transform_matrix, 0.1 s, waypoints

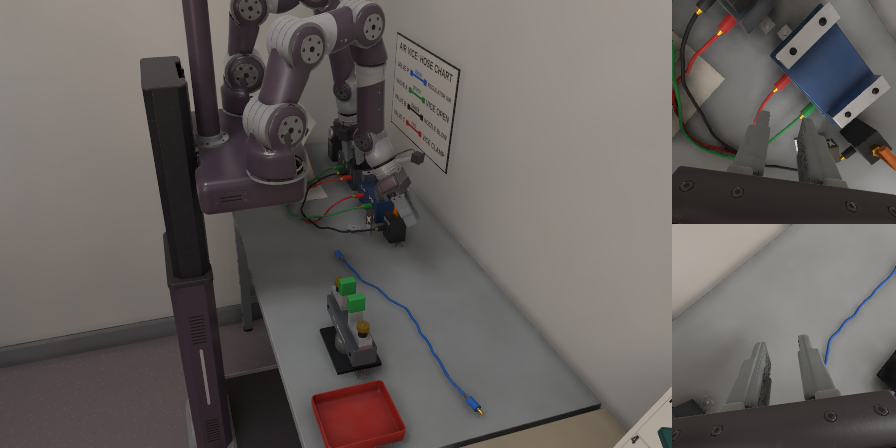R 390 -190 184, 36 -46 -81, -59 -79 19, 30. L 366 180 183, 15 7 -99, 59 -81 3, 30. Base. Camera -148 -1259 897, 26 81 -53, 96 -30 2
right matrix: 0.722 -0.590 0.362 0.390 -0.409 -0.786 -0.464 -0.190 0.558 0.187 -0.809 0.184; gripper: 0.030
left matrix: 0.798 0.586 0.145 0.366 0.583 -0.810 0.066 0.180 0.156 0.032 -0.987 0.183; gripper: 0.030
base: 0.000 0.000 0.000

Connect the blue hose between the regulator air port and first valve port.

right matrix: 0.678 -0.715 0.169 0.382 -0.564 -0.654 -0.505 -0.269 0.471 0.247 -0.847 0.176; gripper: 0.033
left matrix: 0.660 0.742 0.116 0.345 0.743 -0.668 0.051 0.130 0.116 0.052 -0.992 0.175; gripper: 0.033
